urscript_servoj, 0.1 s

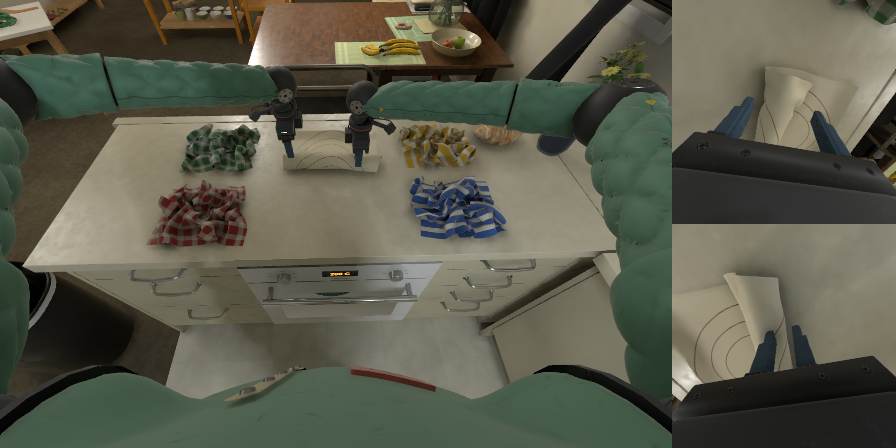R joints 81 31 -99 92 -99 77 -27, 811 -72 970, 0 0 -100, -100 0 0, 24. L joints 88 37 -105 96 77 -69 -27, 843 141 1011, 17 0 -99, 99 1 17, 80. Torso joints 832. Base. Head 0 55. Camera 132 1 1583, 57 0 -82, 0 -100 0
servoj([1.4122, 0.5347, -1.7258, 1.6012, -1.7292, 1.3372, -0.4768]) # right
rq_move(200) # right
servoj([1.5348, 0.6396, -1.8275, 1.6685, 1.3511, -1.2107, -0.4742]) # left
rq_move(70) # left
set_torso([0.832])
set_base([0.000, 0.000, 0.0000])
set_head([-0.0016, 0.9590])

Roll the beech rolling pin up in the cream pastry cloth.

servoj([1.4086, 0.5405, -1.7280, 1.6196, -1.7318, 1.3382, -0.4627]) # right
set_base([0.000, 0.000, -0.0002])
